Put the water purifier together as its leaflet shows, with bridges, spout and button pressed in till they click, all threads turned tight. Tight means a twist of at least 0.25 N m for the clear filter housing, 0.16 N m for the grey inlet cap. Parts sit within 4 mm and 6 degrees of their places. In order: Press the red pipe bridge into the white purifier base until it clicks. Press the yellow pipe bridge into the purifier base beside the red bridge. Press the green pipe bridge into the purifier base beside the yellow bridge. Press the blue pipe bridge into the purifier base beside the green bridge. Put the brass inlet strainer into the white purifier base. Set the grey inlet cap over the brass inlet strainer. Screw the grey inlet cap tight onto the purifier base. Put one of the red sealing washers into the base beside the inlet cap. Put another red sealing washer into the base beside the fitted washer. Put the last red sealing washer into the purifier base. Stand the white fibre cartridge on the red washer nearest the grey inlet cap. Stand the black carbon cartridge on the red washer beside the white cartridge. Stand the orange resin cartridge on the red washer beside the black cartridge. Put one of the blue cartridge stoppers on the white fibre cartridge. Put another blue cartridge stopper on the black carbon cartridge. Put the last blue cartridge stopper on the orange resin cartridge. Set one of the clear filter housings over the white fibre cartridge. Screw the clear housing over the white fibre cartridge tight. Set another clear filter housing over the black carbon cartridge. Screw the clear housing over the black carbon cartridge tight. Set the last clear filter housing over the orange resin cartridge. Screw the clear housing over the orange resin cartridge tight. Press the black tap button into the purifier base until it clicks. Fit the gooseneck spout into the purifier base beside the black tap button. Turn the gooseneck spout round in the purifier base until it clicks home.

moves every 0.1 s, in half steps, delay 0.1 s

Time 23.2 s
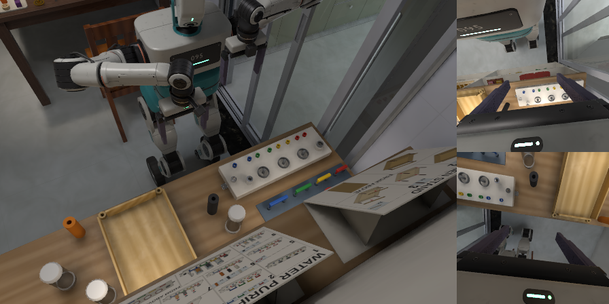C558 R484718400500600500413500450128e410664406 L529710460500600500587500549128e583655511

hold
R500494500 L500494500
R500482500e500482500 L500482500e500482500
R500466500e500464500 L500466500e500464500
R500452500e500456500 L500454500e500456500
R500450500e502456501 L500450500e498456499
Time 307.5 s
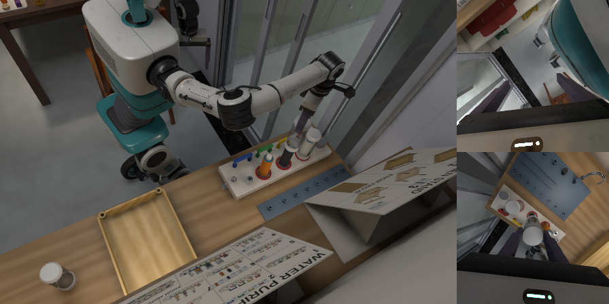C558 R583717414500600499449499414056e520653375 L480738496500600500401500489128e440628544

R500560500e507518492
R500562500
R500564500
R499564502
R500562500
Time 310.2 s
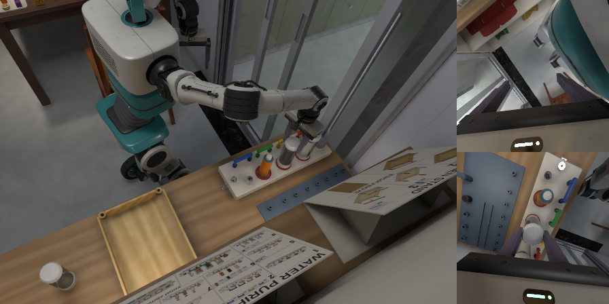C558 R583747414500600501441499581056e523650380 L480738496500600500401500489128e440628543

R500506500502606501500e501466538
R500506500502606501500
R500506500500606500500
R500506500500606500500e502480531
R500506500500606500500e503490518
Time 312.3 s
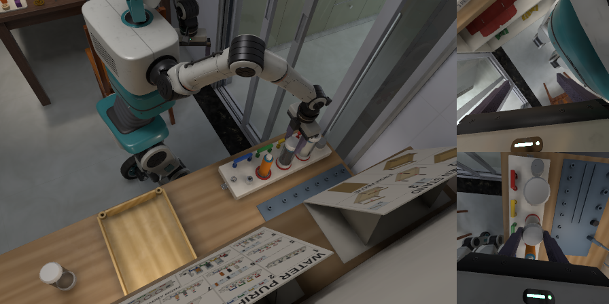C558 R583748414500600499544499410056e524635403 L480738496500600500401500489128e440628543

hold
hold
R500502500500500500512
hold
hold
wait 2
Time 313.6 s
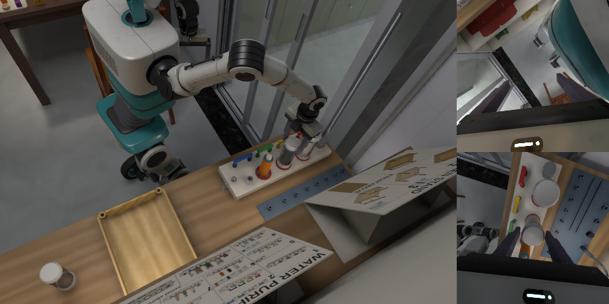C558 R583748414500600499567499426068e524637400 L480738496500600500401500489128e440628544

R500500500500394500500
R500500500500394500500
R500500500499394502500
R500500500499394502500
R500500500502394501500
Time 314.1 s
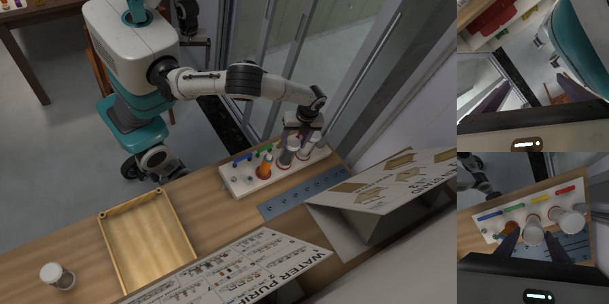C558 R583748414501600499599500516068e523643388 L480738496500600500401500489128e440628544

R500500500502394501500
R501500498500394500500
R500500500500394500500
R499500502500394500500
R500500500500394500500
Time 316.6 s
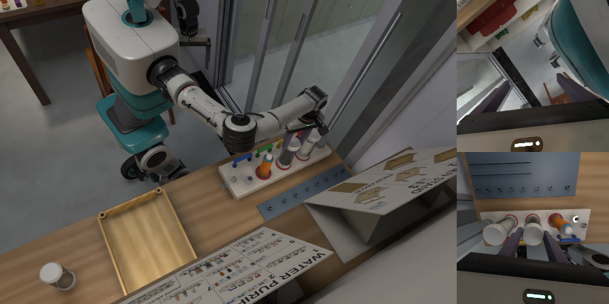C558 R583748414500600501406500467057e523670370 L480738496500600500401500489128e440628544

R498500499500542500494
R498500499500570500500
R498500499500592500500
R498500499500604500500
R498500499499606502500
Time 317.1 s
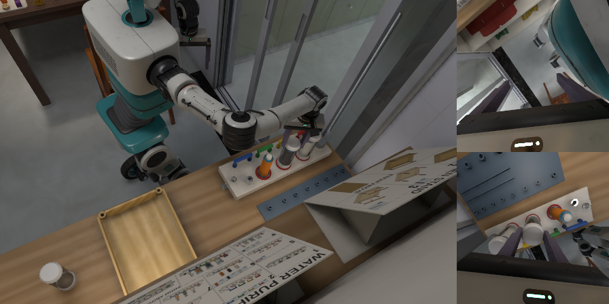C558 R583748414500600501401500513057e523667370 L480738496500600500401500489128e440628544

R498500499499608502500
R498500499500608500500e500468516
R498500499500606500500
R498500499500606500500
R498500499500608500500
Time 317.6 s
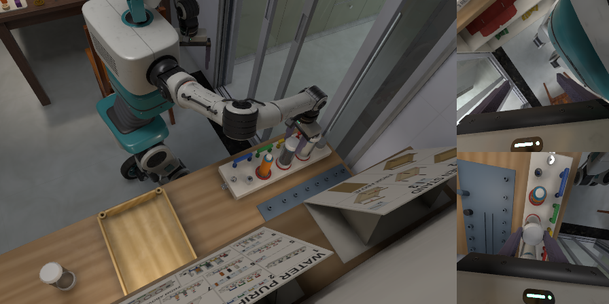C558 R583748414501600500458500591057e523660374 L480738496500600500401500489128e440628543

R498500499500608500500
R498500499500606500500
R498500499500606500500
R498500499500608500500
R498500499500608500500
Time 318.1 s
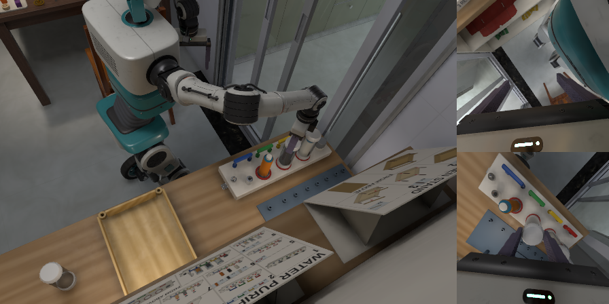C558 R583748414501600500554500584057e523652379 L480738496500600500401500489128e440628543

R498500499500606500500
R498500499500606500500
R498500499500608500500
R498500499500608500500
R498500499500606500500
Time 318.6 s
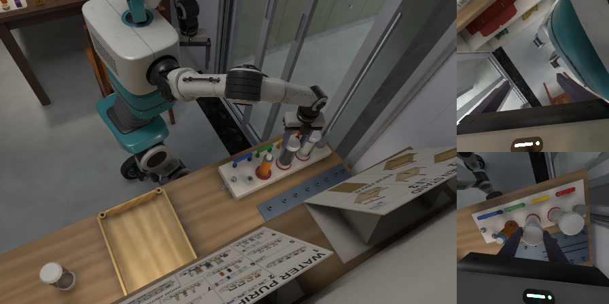C558 R583748414500600500600500498057e523644388 L480738496500600500401500489128e440628543

R498500499499606502500
R498500499499602502500
R498500499499590502500
R498500499499568502500
R498500499499534502500
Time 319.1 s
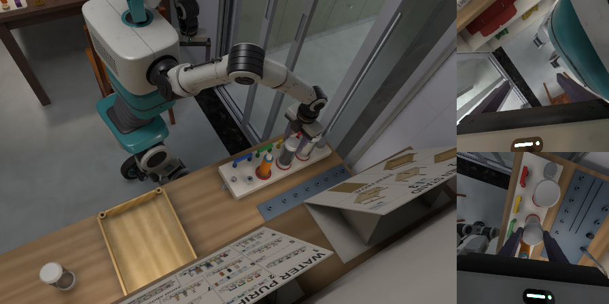C558 R583748414500600500557500418057e524637399 L480738496500600500401500489128e440628543

hold
hold
R498500499499500502511
hold
hold
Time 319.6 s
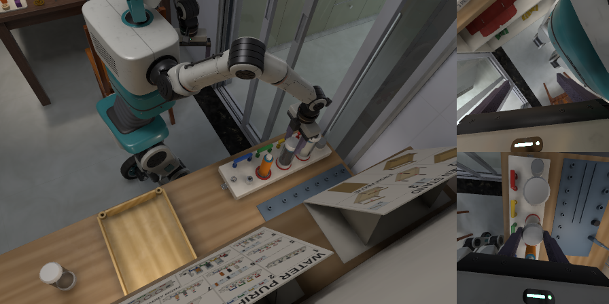C558 R583748414500600500543500410057e524636402 L480738496500600500401500489128e440628543

hold
R502498501500488500500
R502498501500460500500
R500500500500430500500
R500502500500408500500
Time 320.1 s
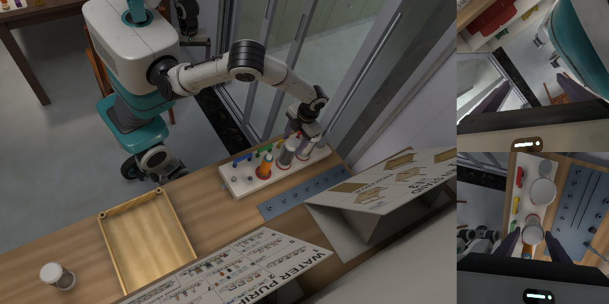C558 R583748414500600499561500421068e524636400 L480738496500600500401500489128e440628543

R500500500500398500500
R500500500500394500500
R500500500502394501500
R500500500502394501500
R502500501500394500500
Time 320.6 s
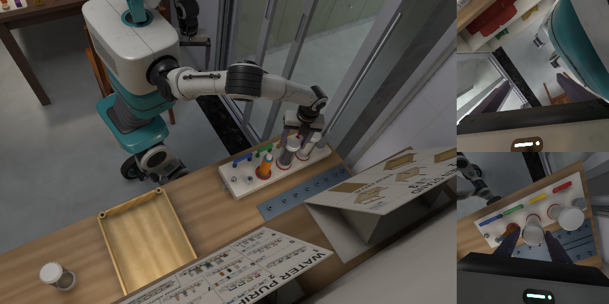C558 R583748414500600500600500506068e523643389 L480738496500600500401500489128e440628544

R500500500500394500500
R500500500500394500500
R500500500501394498500
R499502502501394498500
R500502500500394500500
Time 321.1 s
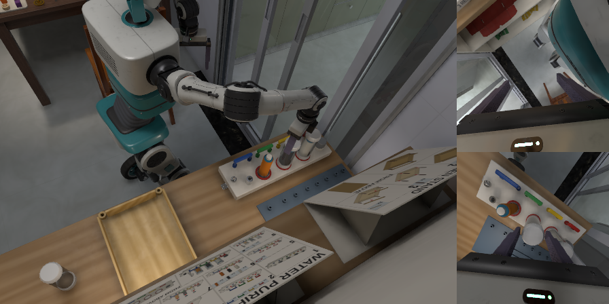C558 R583748414500600500549500587068e523651379 L480738496500600500401500489128e440628544

R500500500500394500500
R500500500500394500500
R500500500500394500500
R500500500500394500500
R500500500500394500500
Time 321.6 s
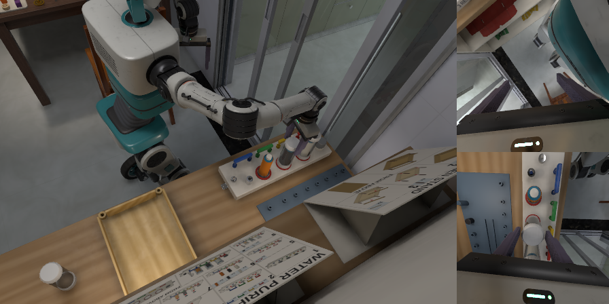C558 R583748414500600500452500588068e523660373 L480738496500600500401500489128e440628544

R500500500500394500500
R500500500500394500500
R500500500500394500500
R500500500500398500500
R500500500500410500500
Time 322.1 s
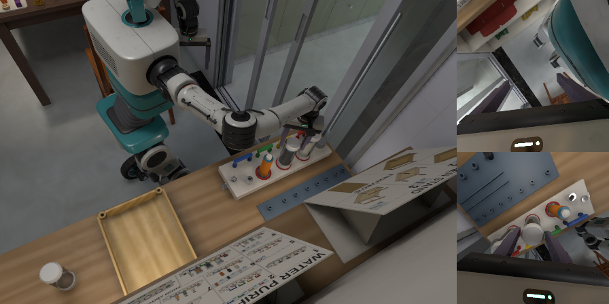C558 R583748414500600501400500507068e523667370 L480738496500600500401500489128e440628544

R500500500500432500500
R500500500500466500500
hold
hold
R500500500499500502484
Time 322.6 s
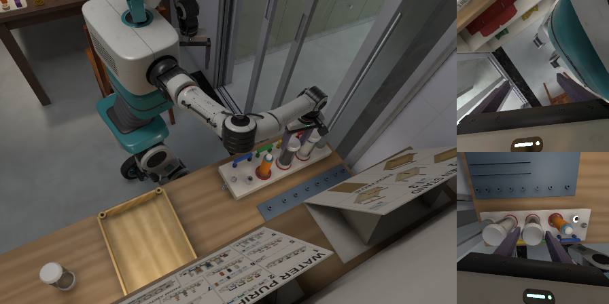C558 R583748414500600501406500467068e523670369 L480738496500600500401500489128e440628543

hold
hold
hold
hold
hold
R499500502500512500493
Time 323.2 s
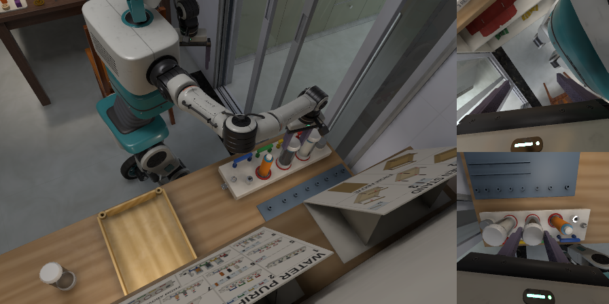C558 R583748414500600500406500467057e524670370 L480738496500600500401500489128e440628543

R499500502500542500504
R500500500500570500500
R500500500500590500500
R498500499500602500500
R500500500498606499500e497470510
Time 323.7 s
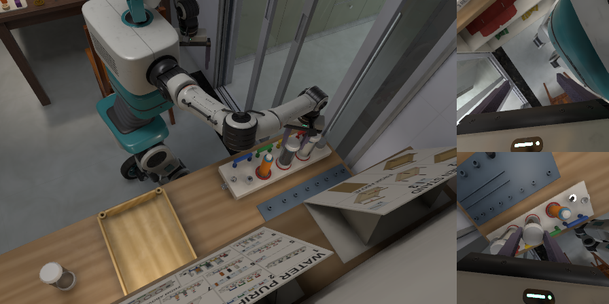C558 R583748414500600500403500523057e523668370 L480738496500600500401500489128e440628543

R500500500498606499500
R500500500498606499500
R500500500498608499500
R498500499498608499500
R498500499498606499500
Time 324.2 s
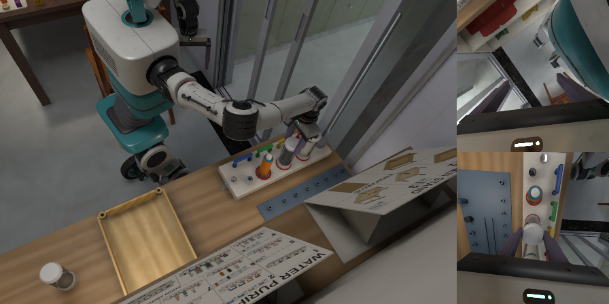C558 R583748414500600501468499595057e523661373 L480738496500600500401500489128e440628543

R498500499499606502500
R498500499499606502500
R498500499499606502500
R498500499499608502500
R498500499499608502500e504462535
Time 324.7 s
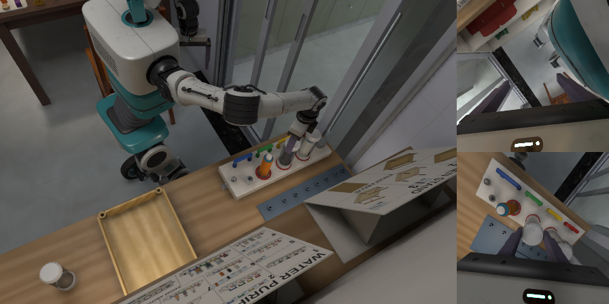C558 R583748414501600500563499578057e523653378 L480738496500600500401500489128e440628543

R498500499499606502500
R498500499499606502500
R498500499499606502500
R498500499499606502500
R498500499499606502500
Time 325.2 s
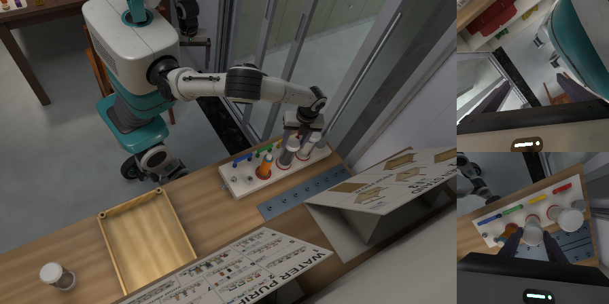C558 R583748415501600500599499488057e523644387 L480738496500600500401500489128e440628543

R498500499499606502500
R498500499500602503500
R498500499500590503500
R498500499500568503500
R498500499500534503500
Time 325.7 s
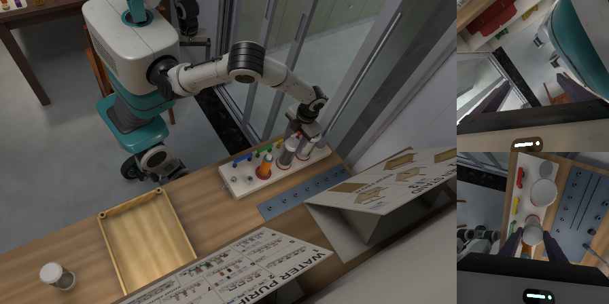C558 R583748415501600500551500414057e524637399 L480738496500600500401500489128e440628543

hold
hold
R498500499500500503511
hold
hold
hold
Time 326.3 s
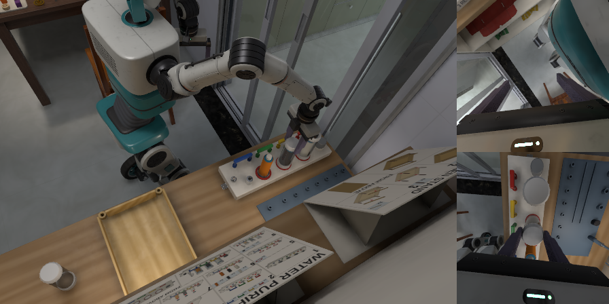C558 R583748414500600500543500410058e524636402 L480738496500600500401500489128e440628543

R500500500500486500500
R500500503500458500500
R499500502500430500500
R500500500500410500500e495524451
R500500500502398501500
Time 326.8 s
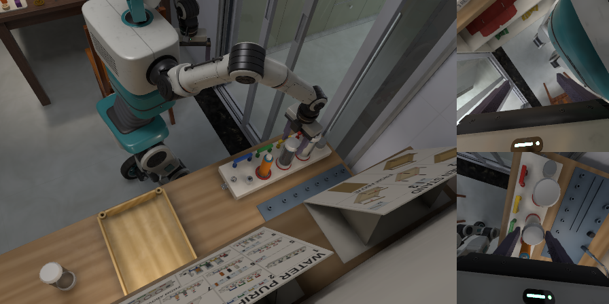C558 R583748414500600499574500432068e524639395 L480738496500600500401500489128e440628544

R501500498502394501500
R503500500501394498500
R502500501501394498500
R500500500500394500500
R500500500500394500500
